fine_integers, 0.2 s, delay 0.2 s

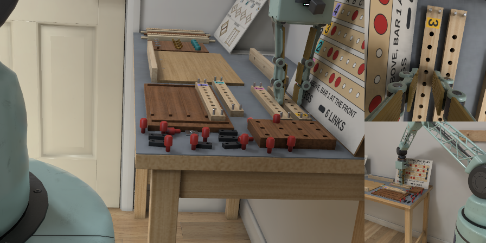R 813 -521 34, 0 0 -100, 1 100 0, 27. Camera -285 -147 327, 94 -12 -32, -10 -99 6
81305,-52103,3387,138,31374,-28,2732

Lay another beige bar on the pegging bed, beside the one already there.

81084,-50856,7073,157,31361,-22,0
